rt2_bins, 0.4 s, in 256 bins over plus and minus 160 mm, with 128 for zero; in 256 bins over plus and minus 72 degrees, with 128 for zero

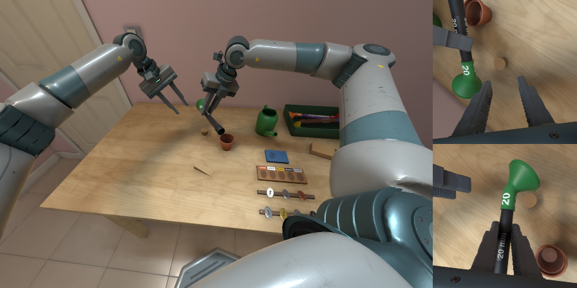R 628 -229 194, 31 31 -90, -8 -93 -35, 20. L 696 -139 204, 2 -44 -90, -12 89 -44, 43. Base. Head -26 46. Camera 130 -37 547, 62 -30 -72, -43 -90 0

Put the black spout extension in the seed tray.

0 99 48 145 122 138 99 254 120 144 127 142 105 138 156 128 128 128 128 128
